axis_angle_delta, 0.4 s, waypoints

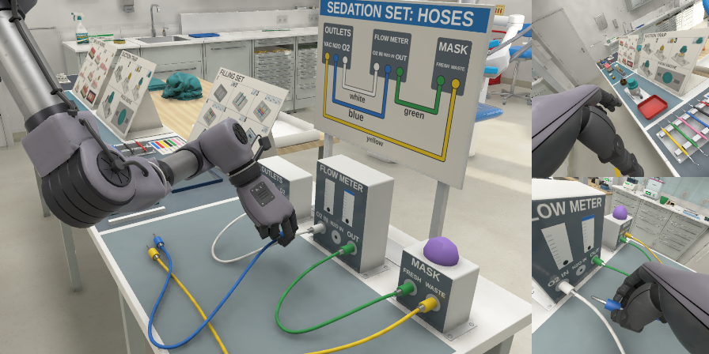R 336 -562 949, 34 0 -94, -42 -90 -15, 10, tips 15 33 124, 22 59 125, 5 57 125, -12 43 56, -28 40 51. L 516 320 1141, 20 -11 -97, -66 -75 -6, 96, tips 15 12 123, 26 -105 124, 5 -106 125, -16 -106 122, -40 -102 103. Base. Camera -436 -866 1430, 84 37 -39, 40 -92 0

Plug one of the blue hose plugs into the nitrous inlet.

right position: 0.2 -4.1 -1.7; rotation: 0.13 -0.04 -0.99 10.6; gripper: 0.0; thumb: 0.3 1.9 -0.7; index: -0.1 -1.1 -0.4; middle: 0.0 -0.9 -0.5; ring: 0.0 0.0 0.0; little: 0.0 0.0 0.0
left position: 0.0 0.1 0.0; rotation: 0.92 -0.19 0.35 0.1
base: 0.0 0.0 0.0
